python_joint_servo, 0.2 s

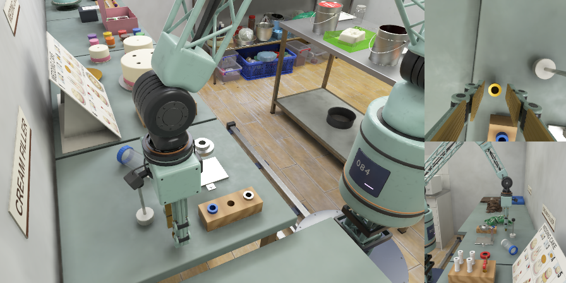R joints -1 41 108 0 30 1, 773 11 61, 0 0 -100, 1 -100 0, 46. Torso joints 145. Camera 870 420 652, -32 -71 -63, -91 41 1
arm.servo_j([-0.016, 0.724, 1.883, -0.006, 0.532, 0.016])
arm.gripper.move(0.046)
torso.move(0.145)

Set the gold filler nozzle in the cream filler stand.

arm.servo_j([-0.016, 0.726, 1.886, -0.007, 0.526, 0.016])
